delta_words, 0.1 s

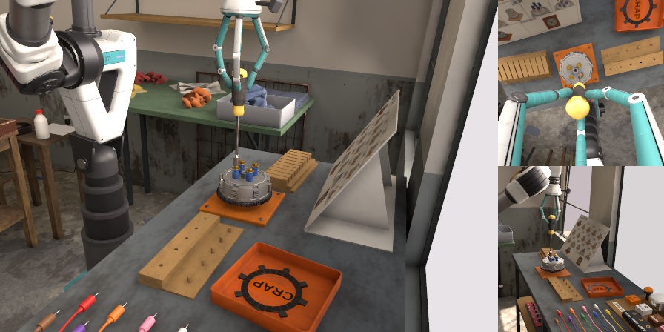R -16 178 856, -1 100 3, -90 1 -43, 26, tips 0 -23 199, 14 7 197, -17 10 199. Base. Camera 482, 2 40 92, 100 -4 0

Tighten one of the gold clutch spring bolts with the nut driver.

R left 1 down 5 away 1 cw 28 tipleft 1 close 15t499521494i492493497m522476488 B500500500
